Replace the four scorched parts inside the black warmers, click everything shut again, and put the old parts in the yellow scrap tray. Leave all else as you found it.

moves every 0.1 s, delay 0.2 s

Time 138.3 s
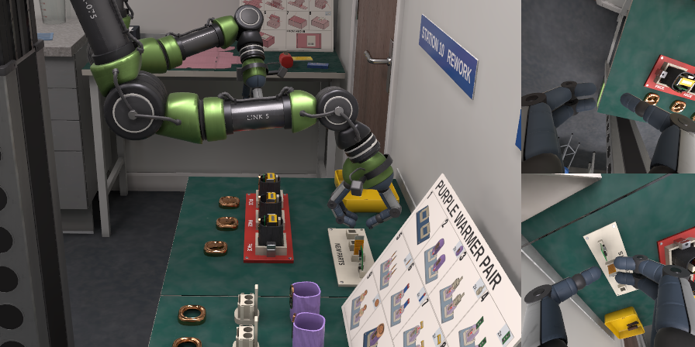C524 R552654542495600503403494525017t500482629i512516630m488516630e450595539 L500643667504600498521497402030t500524630i512477630m488477630e418599646

R501514501
R499507500498497502500
hold
hold
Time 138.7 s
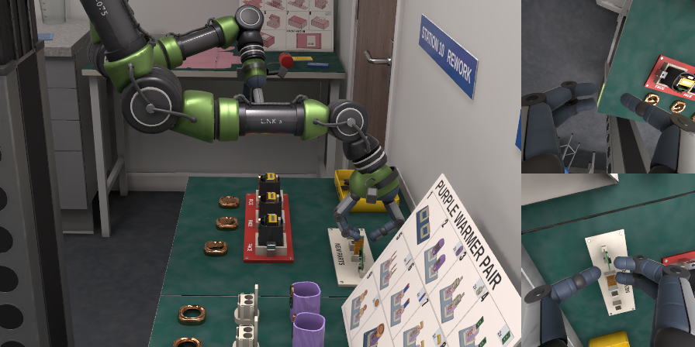C524 R553661543489599491401490511017t500482629i512516630m488516630e456593541 L500643667504600498521497402030t500524630i512477630m488477630e418599646

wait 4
R499499499
R499500498
hold
hold
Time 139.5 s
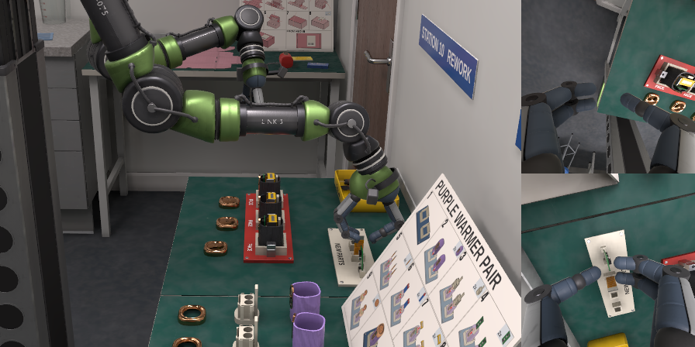C524 R553662543489599491401490510017t500482629i512516630m488516630e457592541 L500643667504600498521497402030t500524630i512477630m488477630e418599646

hold
R499499500
Lt500506506i500494506m500494506
Lt500522515i500479515m500478515
Lt500539516i500461516m500461516
Lt500539509i500458509m500458509
